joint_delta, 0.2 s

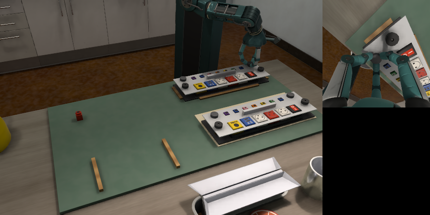R joints -96 8 85 39 -83 102, -27 352 815, -1 1 -100, 99 -14 -1, 20, tips 0 -18 151, 16 9 152, -16 9 152. Torso joints 770. Base. Camera 1134 798 1457, -61 -51 -61, -64 77 -1

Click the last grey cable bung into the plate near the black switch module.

R501502477501514487513t500533477i460477463m541476462 B500500500
